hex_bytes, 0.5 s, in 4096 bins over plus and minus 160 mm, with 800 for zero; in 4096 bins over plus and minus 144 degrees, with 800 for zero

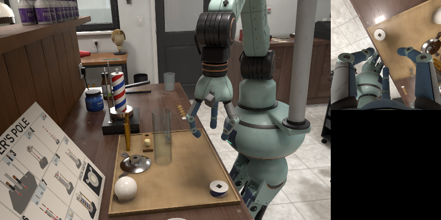R 111 308 592, 0 100 -1, -70 0 71, 60, tips 0 -38 146, 33 19 146, -33 19 146. Base. Camera 494, -1 39 92, 100 3 0

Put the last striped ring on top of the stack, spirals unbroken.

83867AD2B7FB7FE7D1935800800800800800800800800800800800800
